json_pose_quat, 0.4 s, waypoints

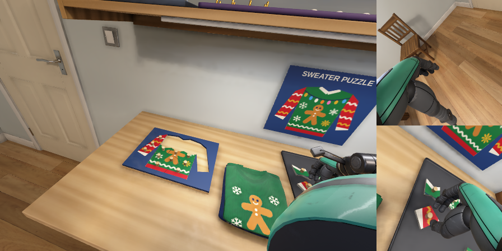R 161 -660 56, 0 0 -100, 48 -88 0, 22, tips 15 28 124, 24 65 126, 6 65 126, -10 41 66, -21 39 59. L 300 520 166, 1 -1 -100, -91 -41 0, 96, tips 15 12 123, 21 -106 124, 4 -106 125, -13 -107 122, -28 -104 102. Base. Head -34 27. Camera 141 -51 495, 66 -50 -56, -55 -83 8
{"right": {"position": [0.161, -0.660, 0.056], "rotation": [0.000, 0.969, 0.249, 0.002], "gripper": 0.022, "thumb": [0.015, 0.028, 0.124], "index": [0.024, 0.065, 0.126], "middle": [0.006, 0.065, 0.126], "ring": [-0.010, 0.041, 0.066], "little": [-0.021, 0.039, 0.059]}, "left": {"position": [0.300, 0.520, 0.166], "rotation": [0.003, 0.841, -0.541, 0.006], "gripper": 0.096, "thumb": [0.015, 0.012, 0.123], "index": [0.021, -0.106, 0.124], "middle": [0.004, -0.106, 0.125], "ring": [-0.013, -0.107, 0.122], "little": [-0.028, -0.104, 0.102]}, "base": [0.000, 0.000, 0.000], "head": [-0.595, 0.469]}

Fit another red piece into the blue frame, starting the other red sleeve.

{"right": {"position": [0.166, -0.659, 0.038], "rotation": [0.002, 0.969, 0.249, 0.001]}}
